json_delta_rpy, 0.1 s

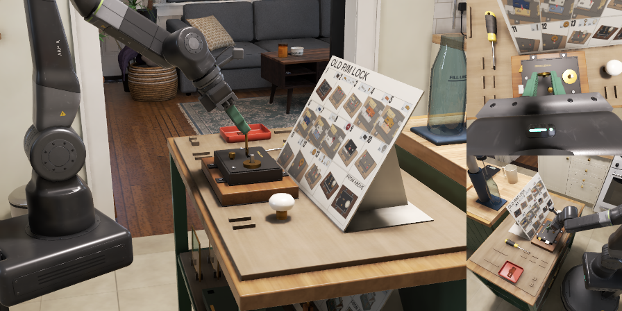R 437 -185 143, 48 -27 -84, -41 -91 6, 26. Base. Camera -429 -1302 542, 57 76 -31, 80 -61 -2

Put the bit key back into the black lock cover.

{"arm": {"position": {"x": 0.9, "y": -0.4, "z": -1.0}, "grip": 0.00}}
